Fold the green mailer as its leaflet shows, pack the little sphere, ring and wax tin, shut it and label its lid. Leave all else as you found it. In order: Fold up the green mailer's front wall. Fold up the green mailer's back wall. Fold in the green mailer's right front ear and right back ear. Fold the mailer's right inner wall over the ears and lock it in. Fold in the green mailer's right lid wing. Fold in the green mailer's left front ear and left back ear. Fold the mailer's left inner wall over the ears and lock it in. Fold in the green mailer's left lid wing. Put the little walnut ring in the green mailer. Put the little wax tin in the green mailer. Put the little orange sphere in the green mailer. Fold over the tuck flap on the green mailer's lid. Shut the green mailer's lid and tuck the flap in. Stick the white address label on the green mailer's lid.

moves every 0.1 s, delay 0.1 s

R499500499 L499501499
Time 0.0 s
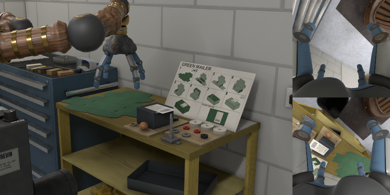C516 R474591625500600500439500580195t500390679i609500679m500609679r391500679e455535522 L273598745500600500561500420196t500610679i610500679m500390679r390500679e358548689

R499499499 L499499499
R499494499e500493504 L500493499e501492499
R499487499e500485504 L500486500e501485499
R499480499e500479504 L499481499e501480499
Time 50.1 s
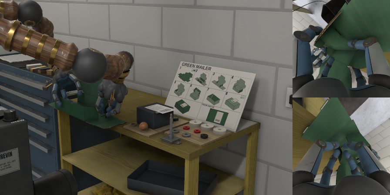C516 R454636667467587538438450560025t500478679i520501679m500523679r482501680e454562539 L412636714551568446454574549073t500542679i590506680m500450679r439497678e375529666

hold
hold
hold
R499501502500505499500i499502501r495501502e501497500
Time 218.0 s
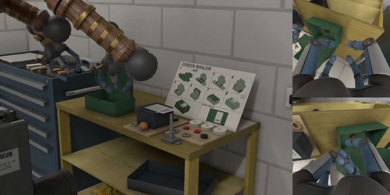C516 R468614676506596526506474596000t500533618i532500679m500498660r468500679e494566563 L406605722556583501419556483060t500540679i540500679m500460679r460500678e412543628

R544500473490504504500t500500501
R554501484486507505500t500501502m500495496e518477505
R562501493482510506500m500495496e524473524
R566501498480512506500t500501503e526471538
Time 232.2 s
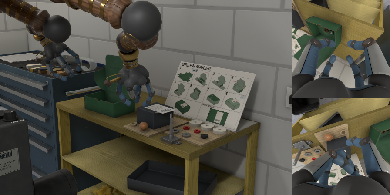C516 R491618630513593533528465589000t500533618i535500679m500497659r468500679e494526510 L406605722556583501419556482060t500540679i540500679m500460679r460500678e412543628

R508513471503507500500t500501501e488477478
R505516486501504500500t500501500m500493495e502483496
R505522500500502500500t500501500e509498509
R503520506t500501501e509505511
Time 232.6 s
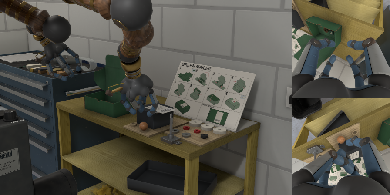C516 R495625620516592536536461585000t500533618i535500679m500497659r468500679e488518500 L406605722556583501419556482060t500540679i540500679m500460679r460500678e412543629

R500510504500500500500t500501502e505502506
Rt500501503
hold
Rt500501505
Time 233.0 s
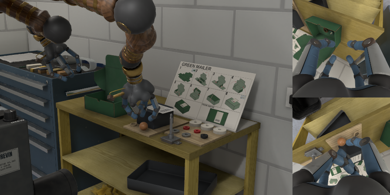C516 R496629621516592536537461584000t500533617i535500679m499497659r468500679e490520502 L406605722556583501419556482060t500540679i540500679m500460679r460500678e412543629

Rt500501504
Rt500500501
R499500501t500500499
R499499501t500501500
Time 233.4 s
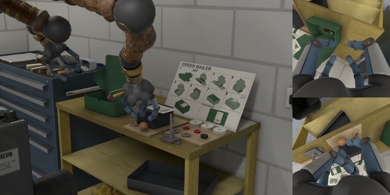C516 R496629621516592536537461584000t500533618i535500679m499497659r468500679e490520502 L406605722556583501419556482060t500540679i540500679m500460679r460500678e412543629

Rt500501501m501493495
Rt500501502m501493495
Rt500501503
Ri495500500r495500499
Rt500502504
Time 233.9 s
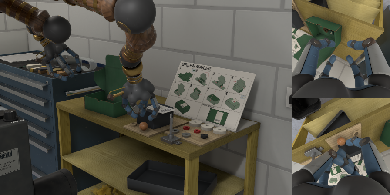C516 R496628621516592536537461584000t500533617i535500679m500496659r468500679e490520502 L406605722556583501419556482060t500540679i540500679m500460679r460500678e412543629

hold
Rt500501500i495500500r494500500
Ri495500500m500493494r494500500
Ri495500500r493500500
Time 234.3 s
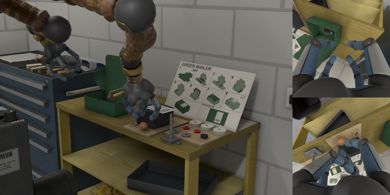C516 R496628621516592536537461584000t500533618i529500679m500497660r462500678e490520502 L406605722556583501419556482060t500540679i540500679m500460679r460500678e412543629

Rt500501501i495500500r493500501
Rt500501502i495500500r492500501
Rt500501503i495500500r492500501
Rt500501504i495500500r493500501
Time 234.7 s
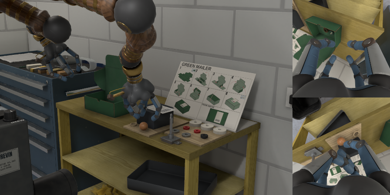C516 R496628621516592536537461584000t500533617i523500679m500496658r453500679e490520502 L406605722556583501419556482060t500540679i540500679m500460679r460500678e412543629

Ri495500500
Rr498500500
Rt500500501
Rt500501500i499500499m500494496
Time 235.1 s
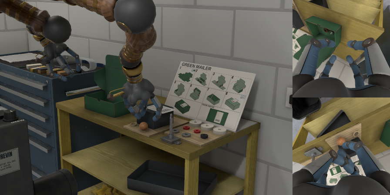C516 R496628621516592536537461584000t500533618i518500679m500497658r448500679e490520502 L406605722556583501419556482060t500540679i540500679m500460679r460500678e412543629

Rt500500501
Rt500501501
R498500499t500501502
Rt500501503m501494496
Rt500501504
hold
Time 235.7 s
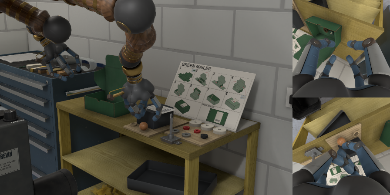C516 R496628621516592536537461584000t500533617i517500679m500496658r448500679e490520502 L406605722556583501419556482060t500540679i540500679m500460679r460500678e412543629

hold
R492504504499500500500t500500499m500495497
R486507508
R488510509499500500500m500495496
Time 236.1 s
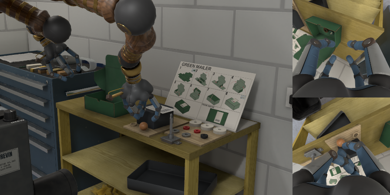C516 R494629622515592535537462585000t500533618i517500679m500497659r448500679e490521503 L406605722556583501419556482060t500540679i540500679m500460679r460500678e412543629

R493512507t500501500
R498514505t500501501
R501515505t500501502
R501512504t500501503
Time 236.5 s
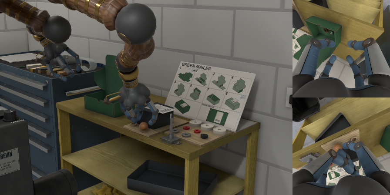C516 R492635625515593535537462585000t500533617i517500679m500496658r448500679e491528506 L406605722556583501419556482060t500540679i540500679m500460679r460500678e412543629

R500509503t500502504
R500506502t500501505
R499504501500500500500t500501504
Rt500499500m500495497
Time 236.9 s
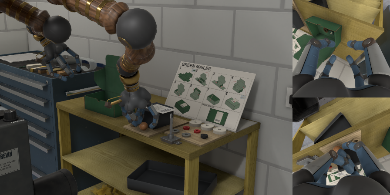C516 R493638627515593535537462585000t500534618i517500679m500497659r448500679e491531508 L406605722556583501419556482060t500540679i540500679m500460679r460500678e412543629

R499501500
hold
Rt500501500m501495496
Rt500501501i497500500r503500501
Rt500501502
Rt500501503i497500500r503500501
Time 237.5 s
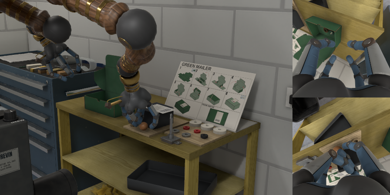C516 R493639627515593535537462585000t500532617i517500679m500496658r448500679e491531508 L406605722556583501419556482060t500540679i540500679m500460679r460500678e412543629

Rt500502504i497500500r504500501
Rt500502505i497500500r505500500
Rt500501504i497500500r505500500
Rt500499500i496500499m500495497r506500499
